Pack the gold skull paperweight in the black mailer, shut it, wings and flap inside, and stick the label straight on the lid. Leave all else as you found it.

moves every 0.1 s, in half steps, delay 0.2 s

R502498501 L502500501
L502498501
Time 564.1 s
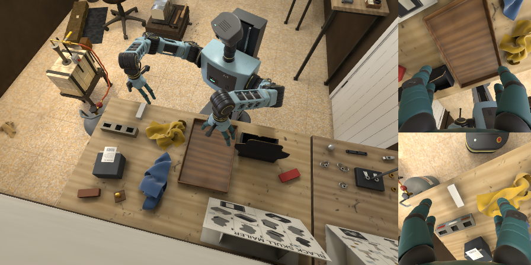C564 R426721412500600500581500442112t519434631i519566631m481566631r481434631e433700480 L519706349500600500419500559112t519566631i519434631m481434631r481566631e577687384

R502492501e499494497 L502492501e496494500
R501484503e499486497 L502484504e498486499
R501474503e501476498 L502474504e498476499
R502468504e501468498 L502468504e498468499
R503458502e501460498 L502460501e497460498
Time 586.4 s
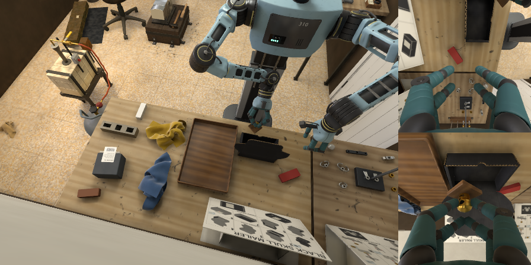C564 R568723368485577438597500477018t519483630i519518631m481506627r481494627e503658409 L609694331500600500523500597036t519526631i519474631m481474631r481526631e671627374

hold
Ri501479491
L503500502
hold
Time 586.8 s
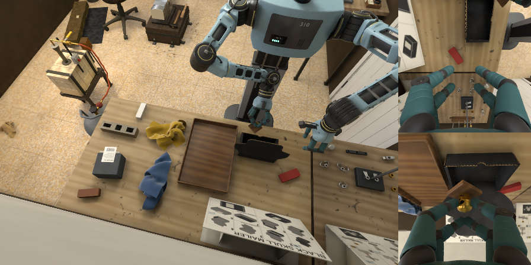C564 R567723369485577438597500477018t519483630i519518631m481506627r481494627e503658409 L608694331500600500523500597036t519526631i519474631m481474631r481526631e671627374

hold
hold
hold
R505508491 L498508503
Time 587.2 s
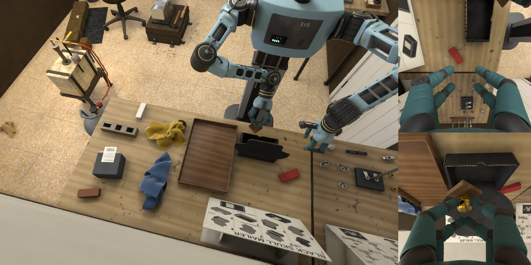C564 R567723368485577438597500477018t519483630i519518631m481506627r481494627e503658409 L608694331500600500523500597036t519526631i519474631m481474631r481526631e671627374

R513520478497500501500 L500520504
R522536458495498501500 L500538504
R530546445492498502500 L500548504
R532556442492498502500 L498554503
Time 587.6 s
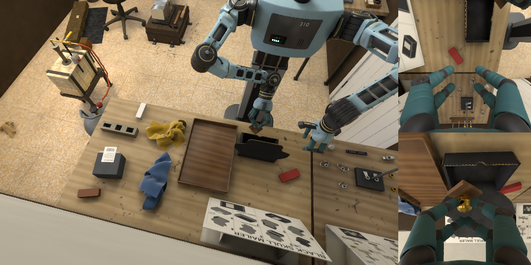C564 R569725366485576437597500477018t519483630i519518631m481506627r481494627e506660408 L608696332500600500523500597036t519526631i519474631m481474631r481526631e671629374

R529562447493498500500 L497556505
R520568465494498499500 L496556507
R510574483e531536499 L496558507498498499500
R504578498 L496558507
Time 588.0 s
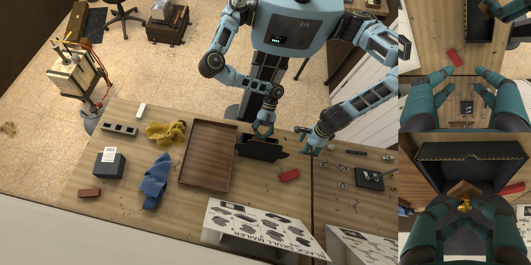C564 R574737354484573434597500477018t519483630i519518631m481506627r481494627e514667405 L608708332500600500523500597036t519526631i519474631m481474631r481526631e670633372

R501574503 L497556505
R500560504 L497550505
R498542503 L497540505
R498526503 L498526503
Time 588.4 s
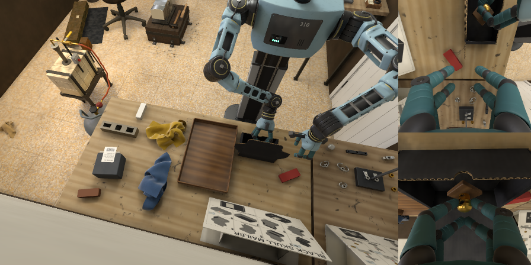C564 R575749353485572433597500478018t519483630i519518631m481506627r481494627e519673406 L607717332501600500522500597036t519526631i519474631m481474631r481526631e668638371

R501516503 L498512503
hold
hold
hold
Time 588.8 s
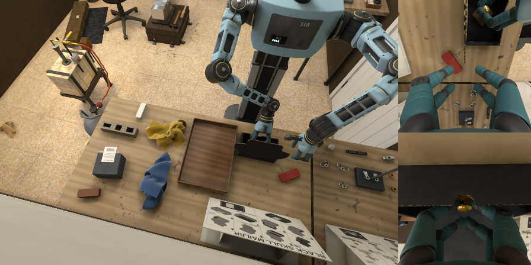C564 R575754354485572433597500478018t519483630i519518631m481506627r481494627e520675407 L607721332500600500522500597036t519526631i519474631m481474631r481526631e668639371

R499500502
hold
R498502503
R500504504
hold
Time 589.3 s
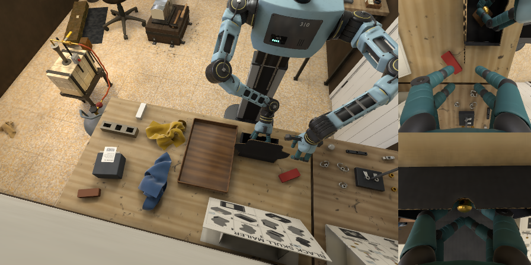C564 R575755354485572433598500478018t519483630i519518631m481506627r481494627e520675407 L607721333500600500522500597036t519526631i519474631m481474631r481526631e668639371

R499504502t500509497i500485494m500491496r500509496
Rt500492504i500511505m500510504r500490504
hold
Rm500509504
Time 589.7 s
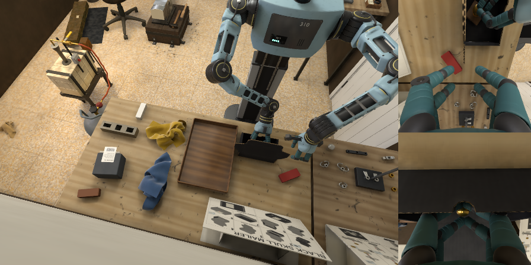C564 R575755354485572433598500478000t519491628i519505627m481507627r481494627e520676407 L607721333500600500522500597036t519526631i519474631m481474631r481526631e668639371

Rr500494503
Rr500498501
R501496503t500493500i500508500m500507500r500493500
R501486503t500490500i500511500m500511500r500490500
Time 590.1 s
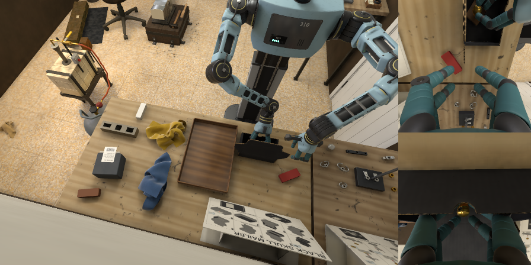C564 R575756354485573433598500478014t519484631i519515631m481515631r481484631e520676407 L607721332500600500522500597036t519526631i519474631m481474631r481526631e668639371

R499472502t500491500
R497452501
R497436501r500497500e483462490
R497428501502498501500
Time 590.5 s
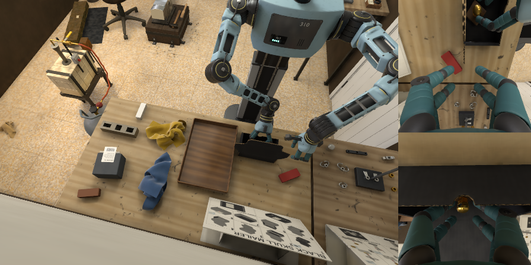C564 R575751354485573433598500478034t519475631i519525631m481525631r481475631e518674407 L607721333500600500522500597036t519526631i519474631m481474631r481526631e668639371

R492426502505494503500
R472432512517476510500
R449436524531454518500
R426440536548432525500
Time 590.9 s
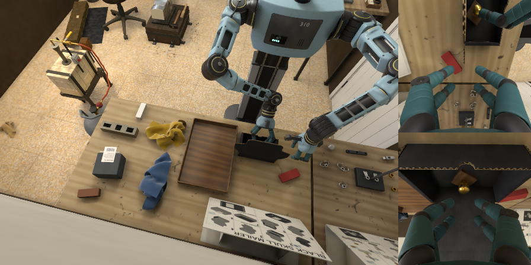C564 R573739354487575435599503483035t519474631i519525631m481526631r481474631e513665406 L607721332500600500522500597036t519526631i519474631m481474631r481526631e668639371

R411442541559416530500
R406444542564410533500
R409446537565406531500
R417452519558402527500
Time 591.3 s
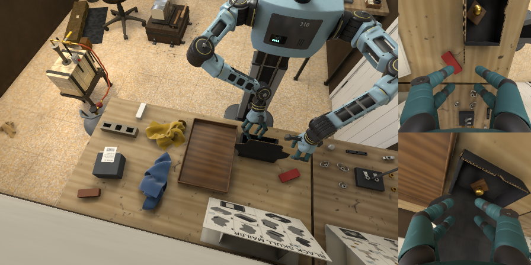C564 R558729361497591458593518533035t519474631i519526631m481526631r481474631e497647412 L606721333500600500522500597036t519526631i519474631m481474631r481526631e668639371

R424460495552398519500 L502500501
R428468472542398511500
R436476456535404507500e515498486 L499500502
R450488443524430502500
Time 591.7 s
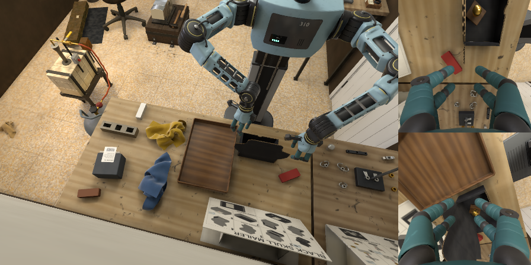C564 R543722361500600492547507588035t519474631i519526631m481526631r481474631e492639417 L607722332500600500522500597036t519526631i519474631m481474631r481526631e668639371

R467498437513458501500 L498502503
R485508443504480500500 L495508504
R498516455 L491516504
R507524472 L488522505
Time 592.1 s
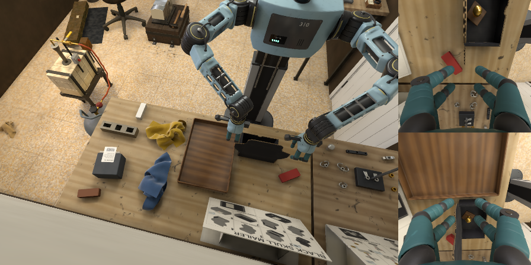C564 R537722350501600501522499598035t519474631i519526631m481526631r481474631e497641412 L606723333500600500522500597036t519526631i519474631m481474631r481526631e667640371

R513530486 L487524506
R516532496 L484526507
R517530498 L485528505
R514526499 L488524505
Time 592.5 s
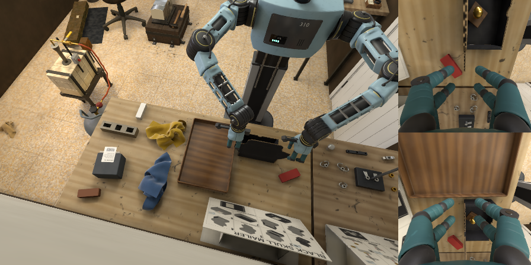C564 R539726347501600501522499598035t519474631i519526631m481526631r481474631e501645409 L603727333500600500522500597036t519526631i519474631m481474631r481526631e664642370

R512520500 L493518505e485510498
L495510504e487500499
Re507500495 Le489500498
hold
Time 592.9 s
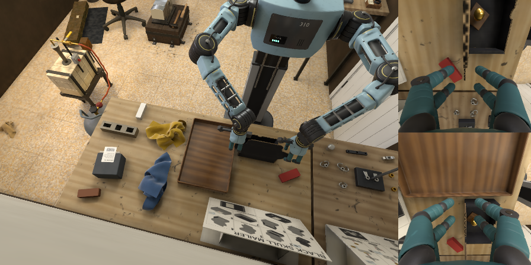C564 R541730347500600500522500598035t519474631i519526631m481526631r481474631e503647408 L602730333500600500522500597036t519526631i519474631m481474631r481526631e662644370

R501498503
hold
hold
Rt500505500i500496500m500495500r500505500 Lt500495500i500505500m500505500r500495500
hold
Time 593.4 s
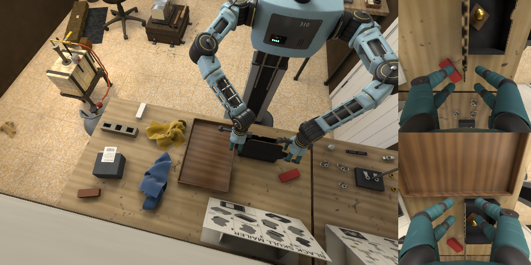C564 R541730347501600500522500598035t519474631i519526631m481526631r481474631e503646407 L602731334500600500522500597036t519526631i519474631m481474631r481526631e661643370

Rm500495500r500505500 Lt500495500i500505500m500505500r500495500
Rt500505500i500496500m500495500r500505500 Lt500495500i500505500m500505500r500495500
Rt500505500i500496500m500495500r500505500 L501498503t500495500i500505500m500505500r500495500
Rm500495500r500505500 Lt500495500i500505500m500505500r500495500
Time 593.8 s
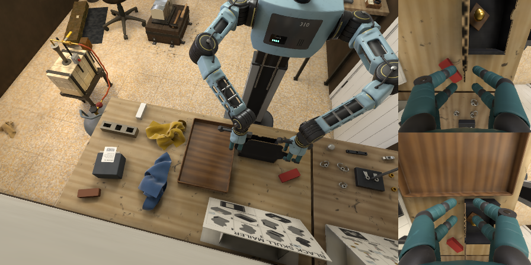C564 R541730347501600500522500598024t519481631i519521631m481520631r481480631e503646408 L602731334500600500522500597023t519519631i519480631m481480631r481520631e662643370

Rt500505500i500496500m500495500r500505500 Lt500495500i500505500m500505500r500495500
Rt500505500i500496500m500495500r500505500 Lt500495500i500505500m500505500r500495500
Rm500495500r500505500 Lt500495500i500505500m500505500r500495500
Rt500505500i500496500m500495500r500505500 Lt500495500i500505500m500505500r500495500
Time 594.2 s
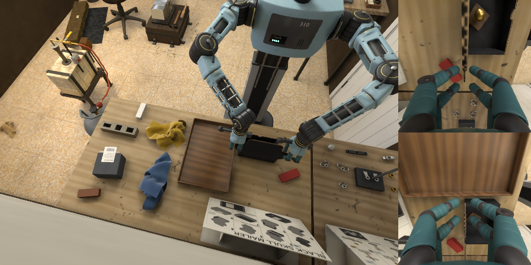C564 R541730347501600500522500598015t519486631i519517631m481515631r481485631e503646408 L602731334500600500522500597013t519514631i519485631m481485631r481515631e662643370

Rt500505500m500495500r500505500 Lt500495500i500505500m500505500r500495500
Rt500505500i500496500m500495500r500505500 Lt500495500i500505500m500505500r500495500
Rt500505500i500496501m500495500r500505500 Lt500495500i500505500m500505500r500495500
Rt500504500m500495500r500505500 Lt500499500i500505500m500505500r500495500
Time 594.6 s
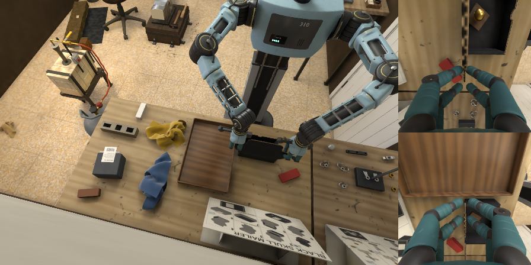C564 R541730347501600500522500598004t519492631i519513631m481509631r481491631e503646408 L602731334500600500522500597001t519508631i519491631m481491631r481509631e662643370

R501500505500508500500t500503500i500496500m500500499r500501500 L501498505500492500500t500494497i500509496m500508496r500492496
R504500509500520500500i500495500m500501500 L501500510500480500500t500482490i500526484m500524485r500476485
R506500517499542502500i500494500m500500499r500500499 L501500519499458502500t500472481i500538469m500536470r500464470
R511500525499566502500 L500498528499434502500t500471479i500540465m500538466r500462466
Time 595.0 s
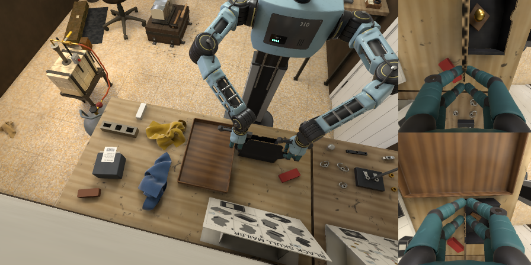C564 R542731348501600500529500596000t519495631i519509631m481509631r481492632e503646408 L602731334500600500515500599000t518506631i519493631m481495630r481505630e662643370

R517498531497584501500t500507497i500489495m500488495r500513495e494488506 L498498536497416501500m500538467r500462467
R522500534497592498500t500518490i500475484m500474485r500528484e496486502 L494498538496406502500
R526500531495596497500t500527481i500463469m500462471r500540469e500486500 L489500538496404502500i500540465
R531500527495596497500t500529479i500461465m500460466r500542464 L485500538495404504500
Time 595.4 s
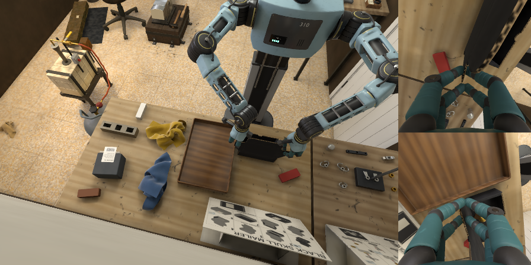C564 R544731352500600498567502574000t519496631i519507631m481507630r481492631e502644409 L601731339500600498472502596000t518505630i519493631m481495630r481505630e663641370

R535502523492596498500t500528479 L479502536494404506500
R537502519490596497500t500527480m500462467 L475502534493404508500e484486500
R539504516490596494500 L472504532492404509500e479488500
R540504512488596493500 L469504529491404511500t501473482e475488499
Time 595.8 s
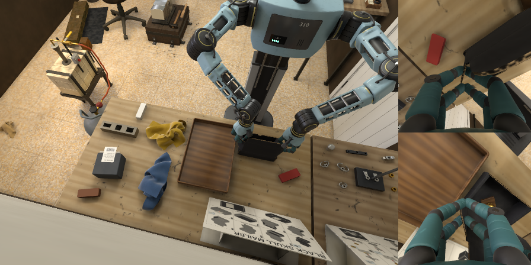C564 R550731356498600493599503516000t518497630i519506631m481505630r481493631e502642409 L598731346499600494418503557000t518505630i519493631m481495630r481505630e662639370

R536508514481586493500 L472508528485414514500
R531514518473568496500 L480514530477432516500e491500499
R525524529463544499500 L490524536468456516500e501514498
R518532536456520504500 L499534541459478515500e506536497
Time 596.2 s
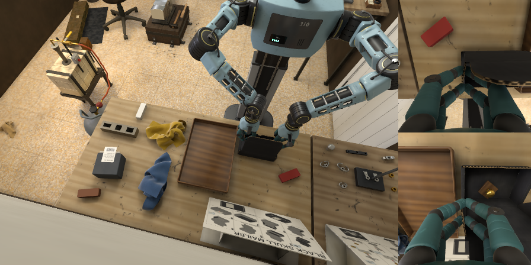C564 R555733359495598481594499467000t518497630i519506631m481505630r481493631e504641408 L594733350497598481401499511000t518505630i519493631m481495630r481505630e659637370

R515540539452504507500 L505540540452494514500e502548497
R511544537453496509500e496554500 L507544536451502513500e496554495
R508546530456492512500e496572502 L508544530456508509500
R504544525461488515500e498574503 L506542525459514504500
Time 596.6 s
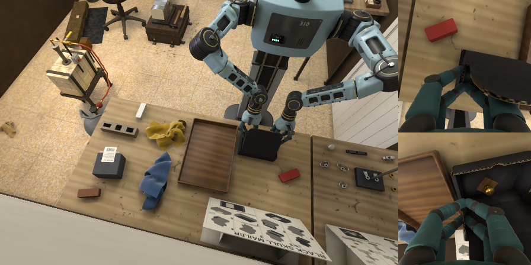C564 R557739365489588455593493464000t518497630i519506631m481505630r481493631e504644407 L595739356491588454400494507000t518505630i519493631m481495630r481505630e660643370

R501536522470484515500e499564506 L508536521466518499500
R499528518479484516500e498552508 L507526516474518497500
R499518513487486511500e498536508 L506518510484512495500
R500510507 Li499541464
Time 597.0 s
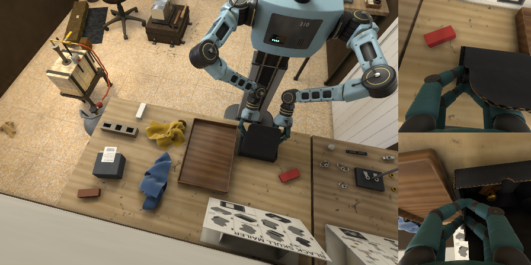C564 R557744367486579440596496472000t518497630i519506631m481505630r481493631e504656408 L596744359487579440401496516000t518505630i519493631m481495630r481505630e656650369

L501504505497504498500
hold
R501502503
L499500502
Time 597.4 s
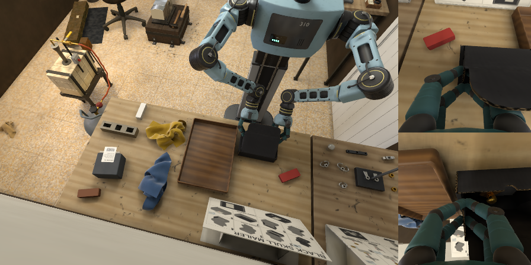C564 R557745368486576437597497475000t518497630i519506631m481505630r481493631e504658409 L596745359486576437402497519000t518505630i519493631m481495630r481505630e655652370

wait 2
Lt500486492i499524485m500522486r500478486
Lt500501500i500501500m500499500r500499500
Lt500502500i500498500m500498500r500502500
Lt500504500i500496500m500496500r500504500
Lt500511500i500491499m500491500r500510500
Lt500520501i500480499m500482501r500519501
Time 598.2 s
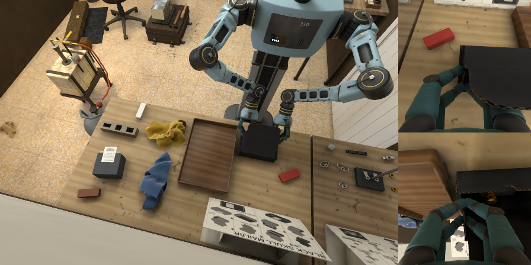C564 R557745368486576437597497475000t518497630i519506631m481505630r481493631e503658409 L596745360486577437402498519002t518507630i519489631m481492630r481507630e655652370

R501502503502500501500 Lt500517501i500483500m500483501
Li500489500
Li500497500m500494500r500506500
hold
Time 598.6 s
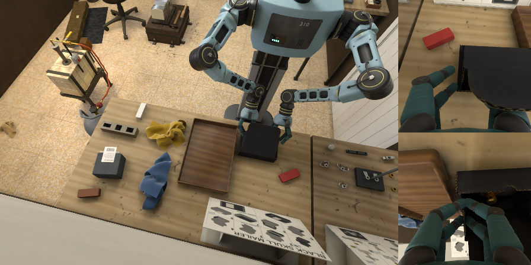C564 R557745368486576437597497475000t518497630i519506631m481505630r481493631e504658409 L596745359486577437402498519038t518526631i519472631m481475631r481525631e655652370

hold
Lm500499500
hold
L501498503
L501498505
L503498506
L502496508
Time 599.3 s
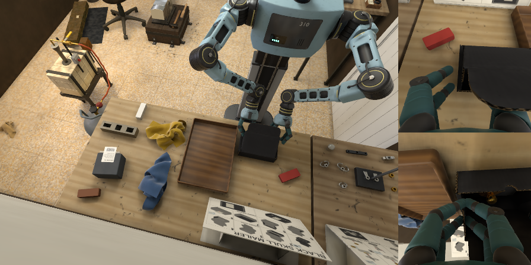C564 R557745368486576437597497475000t518497630i519506631m481505630r481493631e504658409 L596745360486577437402498519038t518527631i519472631m481473631r481527631e655651370

L504494509
L505490512499500497500
L507488516
L506488517499502497500
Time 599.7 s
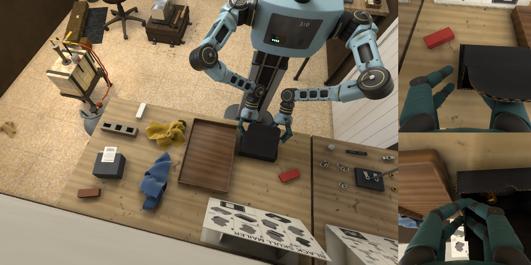C564 R557745368486576437597497475000t518497630i519506631m481505630r481493631e504658409 L597744361486577437402498519038t518527631i519472631m481473631r481527631e655651369

L507486520
L511486518
L511486518501502498500
L515488514
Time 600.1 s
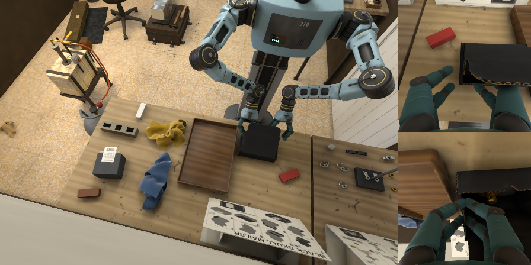C564 R557745368486576437597497475000t518497630i519506631m481505630r481493631e504658409 L598742364486577437402499520038t518527631i519472631m481473631r481527631e655650369

L517490510501502498500
L525492505
L530494501
L533496496503500499500
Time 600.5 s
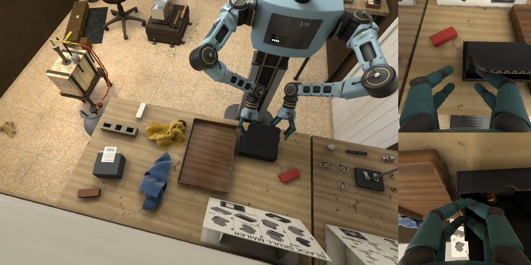C564 R557745368486576437597497475000t518497630i519506631m481505630r481493631e504658409 L601740366486577438402500521038t518527631i519472631m481473631r481527631e658648369

L536498493
L537498492504500498500
L539498493e550498506
L538498490504502498500e565506512
